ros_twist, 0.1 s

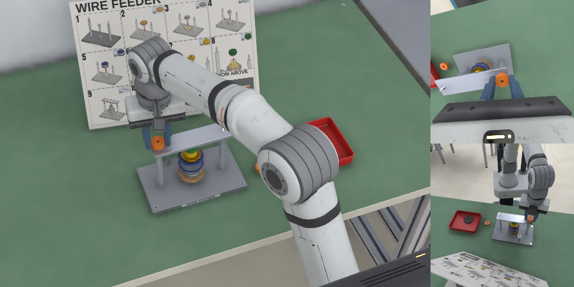R 618 39 1012, 0 0 -100, 37 93 0, 29. Camera -191 506 2099, 52 -39 -76, -59 -81 2

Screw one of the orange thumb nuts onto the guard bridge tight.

twist: {linear: {x: -0.007, y: -0.003, z: 0.000}, angular: {x: -0.01, y: 0.00, z: -2.15}}
gripper: {position: 0.018}
